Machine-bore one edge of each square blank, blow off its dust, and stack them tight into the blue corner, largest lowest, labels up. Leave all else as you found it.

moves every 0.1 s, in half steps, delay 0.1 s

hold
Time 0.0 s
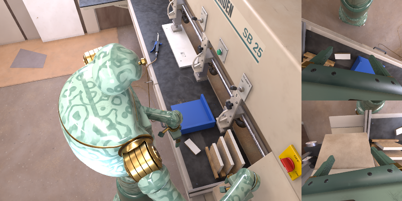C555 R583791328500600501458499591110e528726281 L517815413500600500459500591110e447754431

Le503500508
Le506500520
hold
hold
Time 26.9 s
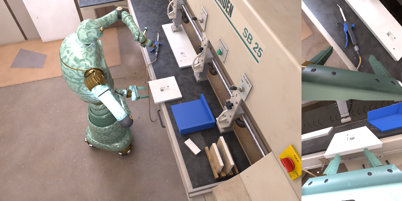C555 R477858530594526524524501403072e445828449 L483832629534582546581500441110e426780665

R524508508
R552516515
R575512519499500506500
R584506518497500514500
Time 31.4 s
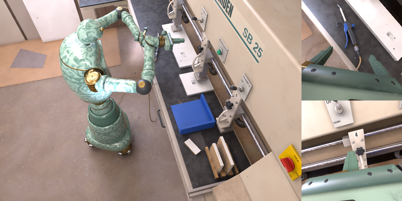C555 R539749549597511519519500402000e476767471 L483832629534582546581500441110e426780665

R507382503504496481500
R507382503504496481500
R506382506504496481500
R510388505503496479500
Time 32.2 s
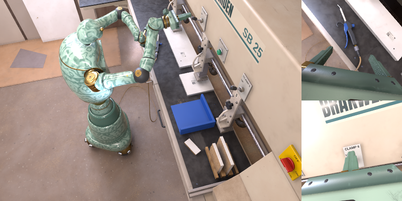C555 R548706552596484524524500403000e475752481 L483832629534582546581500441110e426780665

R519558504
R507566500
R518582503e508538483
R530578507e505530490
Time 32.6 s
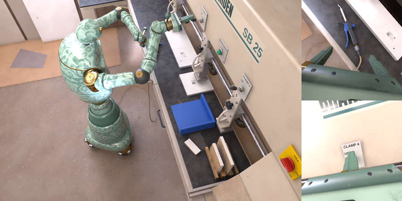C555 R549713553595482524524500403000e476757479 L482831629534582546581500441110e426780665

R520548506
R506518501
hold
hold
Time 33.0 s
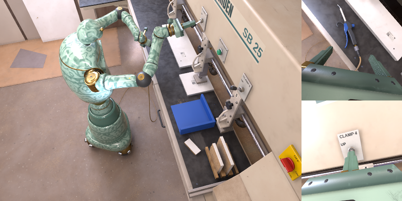C555 R552722554595482524524500403000e477761478 L482831629534582546581500441110e426780665

R508498464500502504500
R513488426499506506500
R519486398499510506500
R520496393499512506500
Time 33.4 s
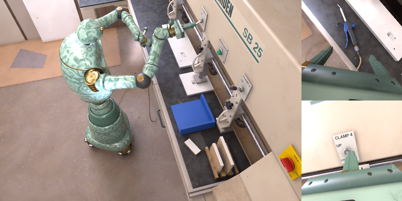C555 R555720544596484521522500402000e475760470 L483832629534582546581500441110e426780665

R521504395499514506500
R525506397499514506500
R527506396499514506500
R528506393500514504500
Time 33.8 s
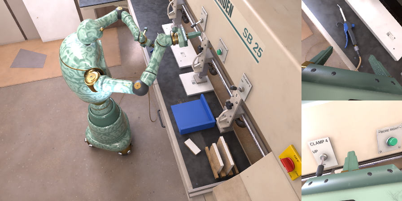C555 R559721525598488513514499401000e472761462 L483832629534582546581500441110e426780665

R526504394500514504500
R528506398499514506500
R539504405500510504500
R551504416499506503500
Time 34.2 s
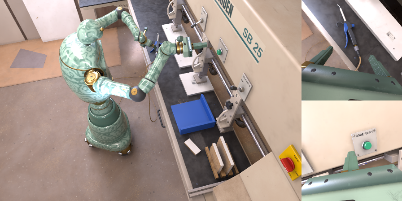C555 R566722500600492503503499400000e468762452 L483832629534582546581500441110e426780665

R552504444
R544502472
R536500497
R529498505
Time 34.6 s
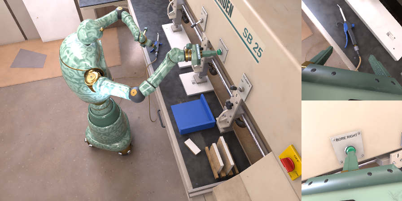C555 R577723490600492501501499400000e469761454 L483832629534582546581500441110e426780665

R518500506
hold
hold
hold
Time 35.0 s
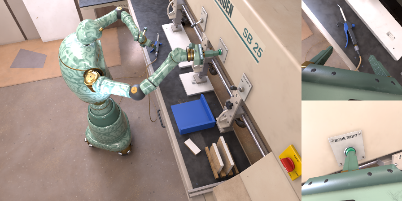C555 R578723490600493501501499400000e470761456 L482831629534582546581500441110e426780665

hold
R474504511e488504477
R438510525e482510460
R425516554501494497500e485516465
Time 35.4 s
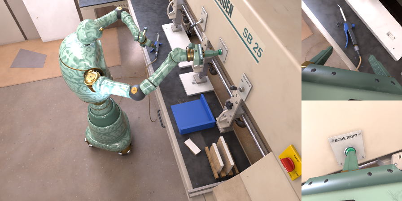C555 R575724492600493501501499400000e468762451 L483832629534582546581500441110e426780665

R432514576501488494500
R443518590501486494500
R451522595501484494500
R451522595501484494500
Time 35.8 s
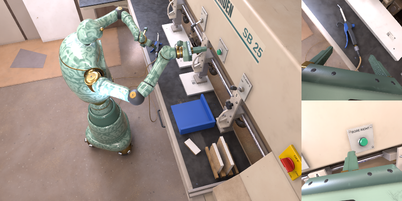C555 R562728507599490509509500400000e468766450 L483832629534582546581500441110e426780665

R448518594501486494500
R448518594501486494500
R451520595501486494500
R461520595500488496500
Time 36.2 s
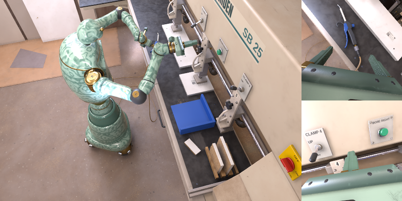C555 R552731524597486518518500402000e470768454 L483832629534582546581500441110e426780665

R472518595501490497500
R487516600e526498571
R504512594
R526506568
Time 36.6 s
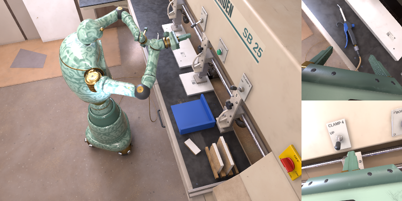C555 R547736544596484524524500403000e475770465 L483832629534582546581500441110e426780665

R541502536
R532498510
hold
hold
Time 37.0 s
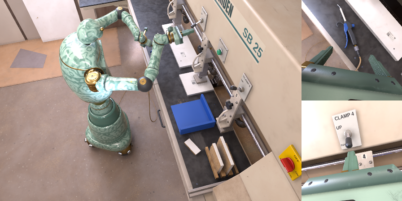C555 R553737554596484524524500403000e478769476 L483832629534582546581500441110e426780665

hold
hold
hold
hold
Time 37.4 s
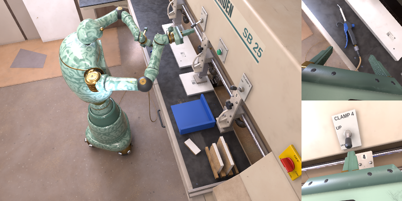C555 R553736554596484524524500403000e478769476 L483832629534582546581500441110e426780665

hold
hold
hold
hold
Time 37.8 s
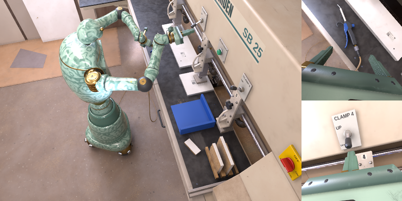C555 R553736554596484524525500403000e478769476 L483832629534582546581500441110e426780665

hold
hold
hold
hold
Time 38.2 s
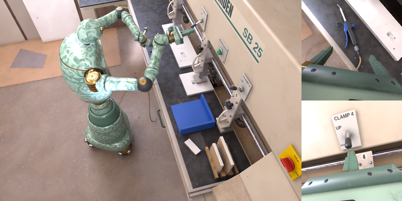C555 R553736554596484524525500403000e478769476 L483832629534582546581500441110e426780665

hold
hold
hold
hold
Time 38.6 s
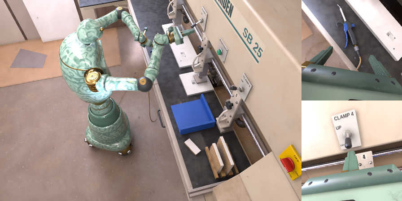C555 R553736554596484524525500403000e478769476 L483832629534582546581500441110e426780665

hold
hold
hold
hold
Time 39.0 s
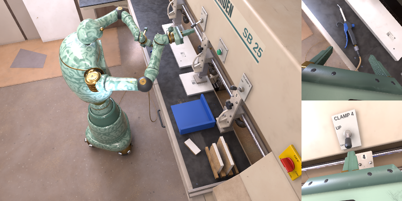C555 R553736554596484524525500403000e478769476 L483832629534582546581500441110e426780665

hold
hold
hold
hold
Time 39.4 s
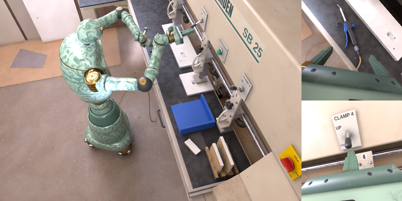C555 R553736554596484524525500403000e478769476 L483832629534582546581500441110e426780665

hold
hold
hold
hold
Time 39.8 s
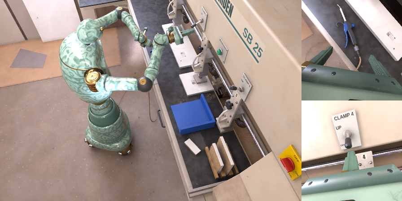C555 R553736554596484524525500403000e478769476 L483832629534582546581500441110e426780665

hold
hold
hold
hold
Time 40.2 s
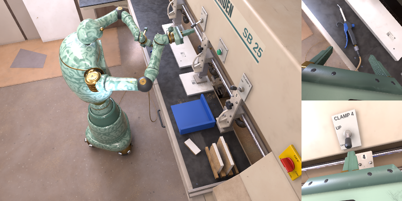C555 R553736554596484524525500403000e478769476 L483832629534582546581500441110e426780665

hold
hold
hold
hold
